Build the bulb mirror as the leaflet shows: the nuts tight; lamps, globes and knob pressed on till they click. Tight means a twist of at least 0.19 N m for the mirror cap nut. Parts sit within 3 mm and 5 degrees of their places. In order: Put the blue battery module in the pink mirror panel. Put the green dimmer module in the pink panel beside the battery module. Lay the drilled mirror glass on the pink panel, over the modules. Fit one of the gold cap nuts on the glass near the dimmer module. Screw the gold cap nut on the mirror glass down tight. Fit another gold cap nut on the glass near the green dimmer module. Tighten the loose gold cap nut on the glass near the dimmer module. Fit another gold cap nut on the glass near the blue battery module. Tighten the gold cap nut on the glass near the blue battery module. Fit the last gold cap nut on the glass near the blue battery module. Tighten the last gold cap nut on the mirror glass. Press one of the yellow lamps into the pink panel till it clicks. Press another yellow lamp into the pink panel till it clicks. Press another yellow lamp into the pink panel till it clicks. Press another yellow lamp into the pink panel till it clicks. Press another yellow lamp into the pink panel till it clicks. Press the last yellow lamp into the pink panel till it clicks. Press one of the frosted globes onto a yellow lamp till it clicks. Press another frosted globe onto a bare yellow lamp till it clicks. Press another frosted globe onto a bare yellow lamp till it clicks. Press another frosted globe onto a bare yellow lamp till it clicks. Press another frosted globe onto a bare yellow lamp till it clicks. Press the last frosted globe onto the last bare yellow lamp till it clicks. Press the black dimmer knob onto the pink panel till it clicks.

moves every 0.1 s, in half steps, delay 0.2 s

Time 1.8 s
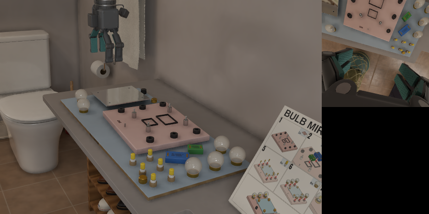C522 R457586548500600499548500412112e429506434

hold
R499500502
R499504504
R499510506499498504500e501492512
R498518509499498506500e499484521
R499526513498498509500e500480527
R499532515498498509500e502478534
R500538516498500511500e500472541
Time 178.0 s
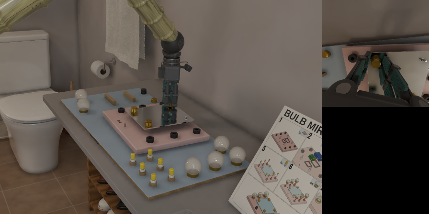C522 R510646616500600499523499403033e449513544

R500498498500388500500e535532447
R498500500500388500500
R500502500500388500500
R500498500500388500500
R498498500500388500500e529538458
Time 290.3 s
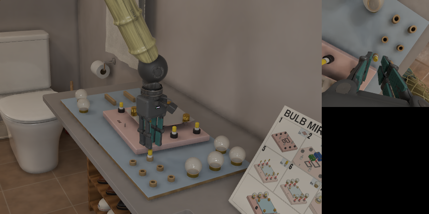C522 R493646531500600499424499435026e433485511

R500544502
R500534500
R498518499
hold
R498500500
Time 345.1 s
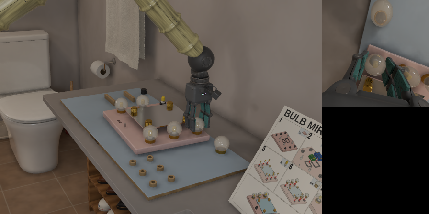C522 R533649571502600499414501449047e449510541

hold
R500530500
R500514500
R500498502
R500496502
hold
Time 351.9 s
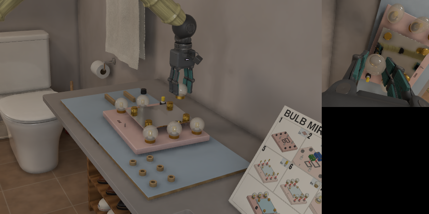C522 R516629611500600499414500450047e430502562

R456516572e478514544
R466530555e490522537
R478544538e501526529
R489548521e507526521
R494546510e511526514
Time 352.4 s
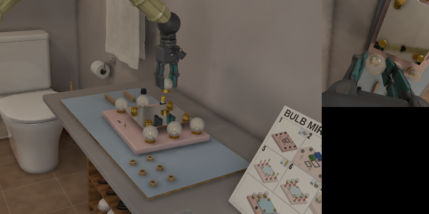C522 R505633630500600499414500449047e425506574

R499534502
R500520500
hold
hold
hold
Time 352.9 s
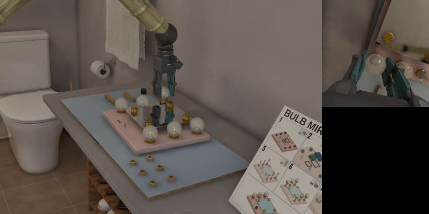C522 R504643632500600499414500449047e427511576

hold
R500500498
hold
R500498498
hold
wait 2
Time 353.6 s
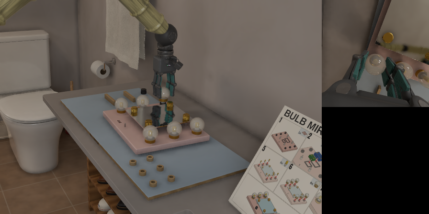C522 R504642632500600499414500449047e427511576

R498508500
R497514503500500498500
R497518503
R499516502
R500510500
hold
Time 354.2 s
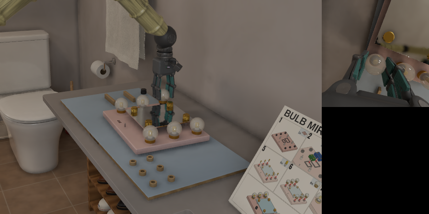C522 R503646632501600499414500449047e427512577

hold
hold
R500508500
R500516500
R500520500
R500520500
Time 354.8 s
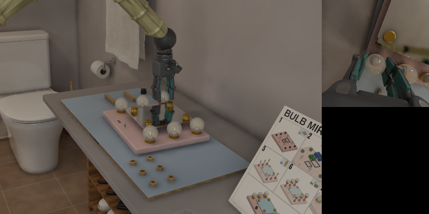C522 R504648632501600499414500449047e428514578

R499524502
R500532502500500500500
hold
R500534500
hold
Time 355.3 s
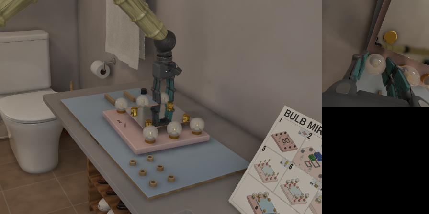C522 R504649632501600499414501449047e428514578

hold
R500516502
R499500502
R499496502
hold
hold
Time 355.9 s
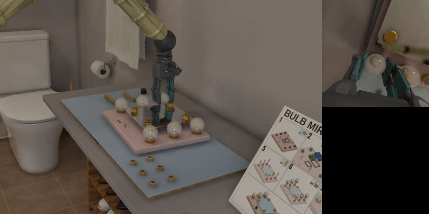C522 R504649632501600499414501449047e427514578

R500496502500500500515
hold
hold
hold
R500488498
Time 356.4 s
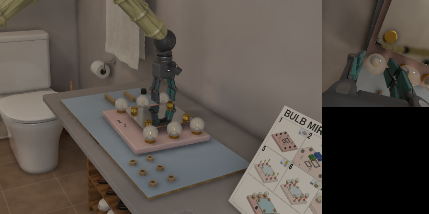C522 R504648632502600499414501449062e428514578

R498468500
R493452514500490500500
R483448533500476500500
R476462555500462500500
R467488576500448502500e502512510
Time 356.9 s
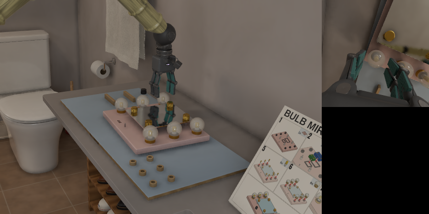C522 R502639635502600499418501442062e425509577

R463504587499438502478e508528517
R462510589498436500500e508534523
R460508592500438500500
R458508592500436500500
R460508590500436502500
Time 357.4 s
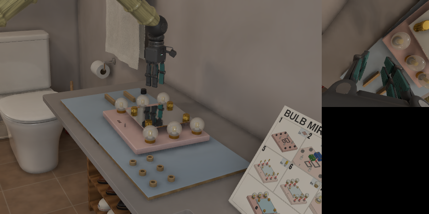C522 R493639658501600499460499408040e426516582

R460510590500438502500
R464518581502444500500
R472534562502456500500
R484544537500472500500
R494544516500488500500
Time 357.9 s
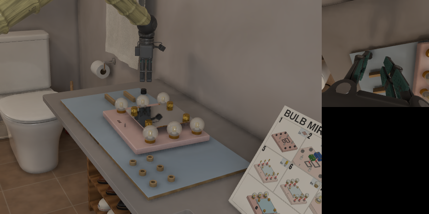C522 R483644680500600499512499401040e426529591

R497530505
R498512500502500500500
hold
hold
hold
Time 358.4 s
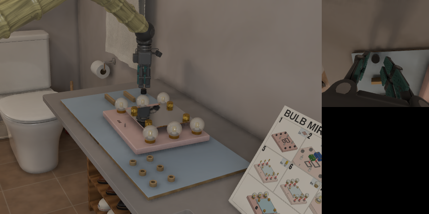C522 R482650682500600499518499402040e426534593

R500500500
hold
R501500498
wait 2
R500500500
hold
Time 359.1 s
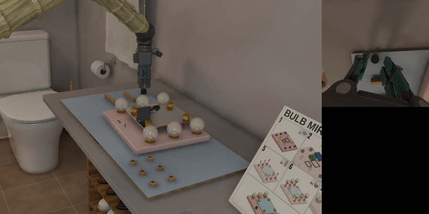C522 R482650682500600499518499402040e426533593

hold
hold
R499498502
hold
R498500500
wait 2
R500518500
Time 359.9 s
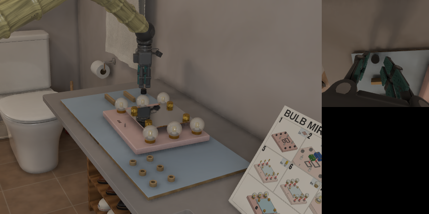C522 R482651682500600499518499402040e426534593

R500534500
R498540500
R498532500
R498518500
hold
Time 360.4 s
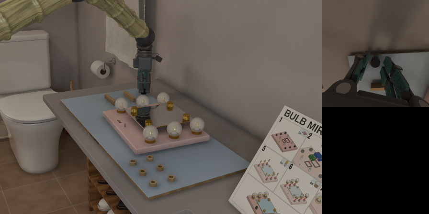C522 R482658682500600499518499402040e427538595

R500500500
R500500500500500500475
hold
hold
hold
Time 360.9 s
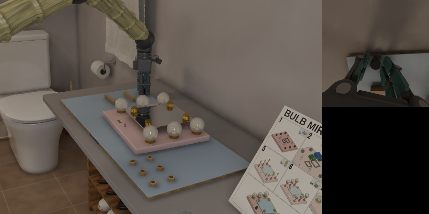C522 R482659682500600499518499402030e427539595

R500496498
R500476498500500500492
R500452498
R498426492
R495416481500498500500e496438468
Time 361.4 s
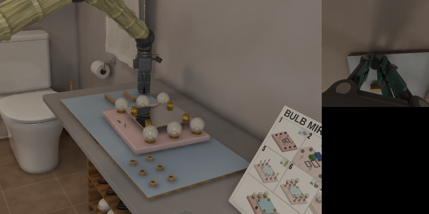C522 R482654682501600499518499402022e426535594

R493424454
R491442426500496502500
R488466408500496502500
R488486398498494500500
R487498392
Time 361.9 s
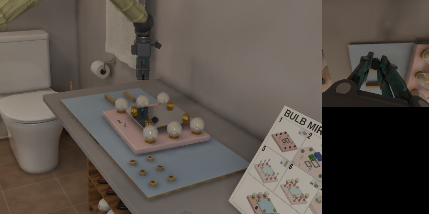C522 R480637667501600500520500402022e426515581

R487498392498496500500
R487496392499494502500
R489498392499494502500
R489500392498496500500
R487498394498496500500e505458433
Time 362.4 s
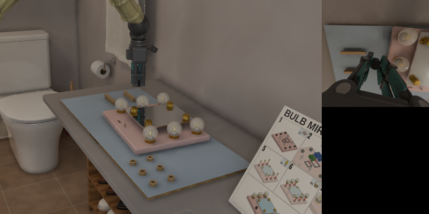C522 R477636638500600500525500403022e426499563

R487496394498494500500
R489498394498494500500
R487500394498494500500
R486498397
R487496394500496500500
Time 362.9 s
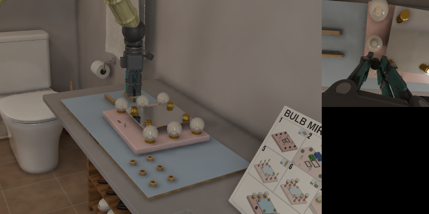C522 R473636610500600499530499405022e426488545

R488498396500494500500
R487506402498494500500e501482436
R490516414
R494530440498498500500
R496540464
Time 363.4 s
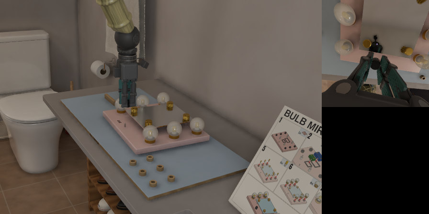C522 R470636585500600500534500406022e426482530

R498544482
R499536494
R500520500
hold
hold
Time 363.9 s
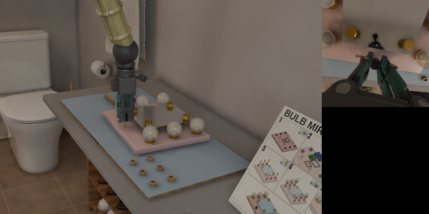C522 R469646578500600499534499406022e430485530

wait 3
R499498502
hold
hold
R498500500
hold
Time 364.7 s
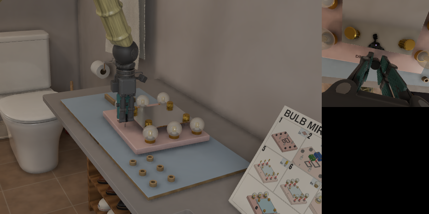C522 R469646578500600499534499406022e430485530

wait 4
R500504500
R500510500
R500516500500498500500
R500516500
R500510500
hold
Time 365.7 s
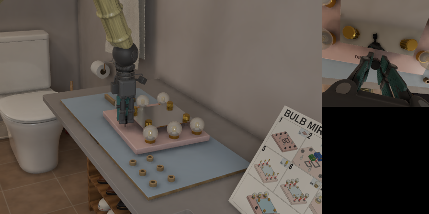C522 R469649578500600499535499406022e431487532

hold
R498510500
R498522500
R500528500
R500526500
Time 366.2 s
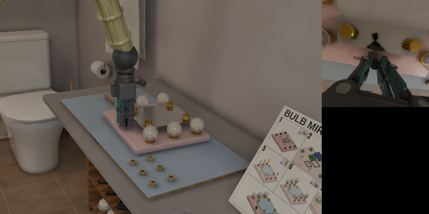C522 R469652578500600499535499406022e432489533

R500526500
R500524500
R500510500
R500496500
R500492500
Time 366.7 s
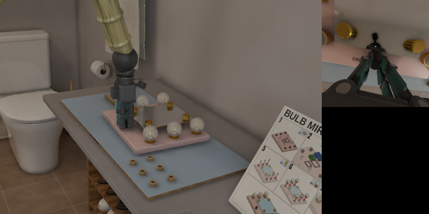C522 R469652578500600499535499406022e432489534

hold
hold
R500492500500500500514
hold
hold
hold
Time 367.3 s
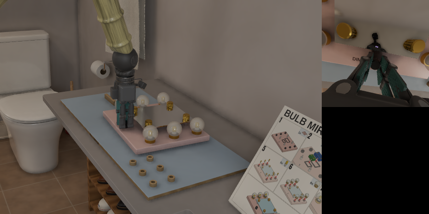C522 R469652578500600499535499406026e432488533

R500490500
R502470500
R509450496500500500476e488478460
R524438490
R547444483
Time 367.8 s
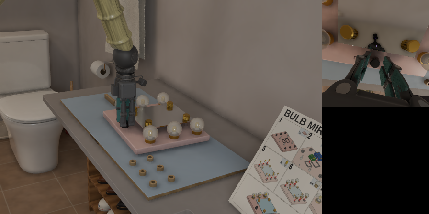C522 R470648578500600499535499406036e430486531

R572462473
R589480466
R598490462
R598494462
R596494463e540534462
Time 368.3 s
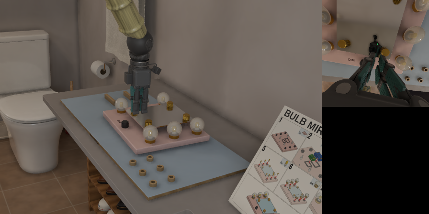C522 R487636571500600499535499406012e435486515

R589496466e537534464
R574498472e531528474
R553504479
R527514492
R510516498
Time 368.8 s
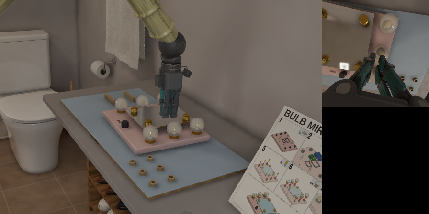C522 R510636562499600499535500406012e444495507

hold
hold
hold
R499500502
R499500502
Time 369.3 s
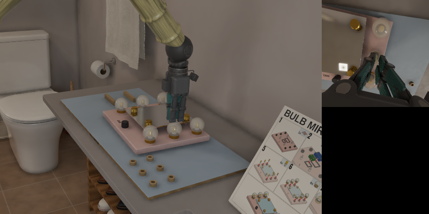C522 R513638561500600499535499406012e445496507

R499500502
hold
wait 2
R498506500
R498514500
R500518500
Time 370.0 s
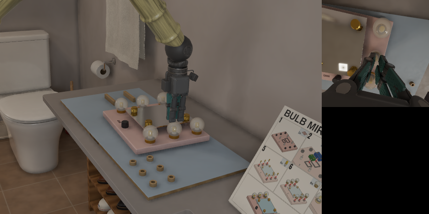C522 R512638562500600499535499406012e445496508

R500518502
R500526502
R500532500
R500534500
R500532500
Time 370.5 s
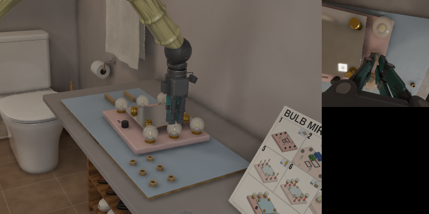C522 R512640562501600499535499406012e446497509

R500518500
R500506500
R500502500
hold
hold
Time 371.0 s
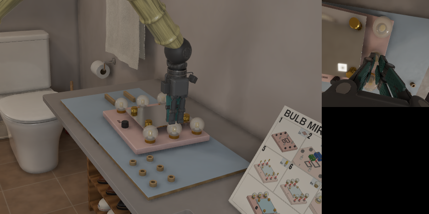C522 R512640562500600498535498406012e446497509

R500482500
R500460498500502500540
R493434496500502500540
R480420493500500500540e463460464
R463418484500500500540
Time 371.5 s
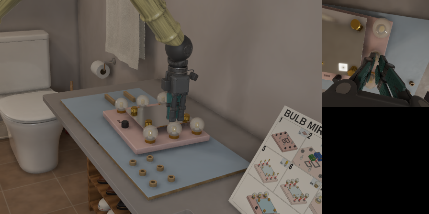C522 R512635561500600499534499406020e442493507

R446428474
R431440469
R422450467
R424456465
R432462467
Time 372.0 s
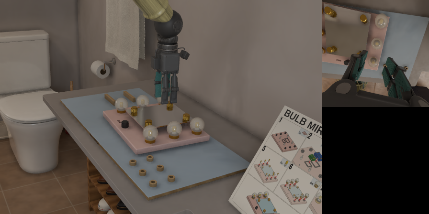C522 R501617556500600499534499406054e430482498

R451474475e461476464
R467484483e475488473
R484492494e489494488
R494498499e498498499
Re502500501
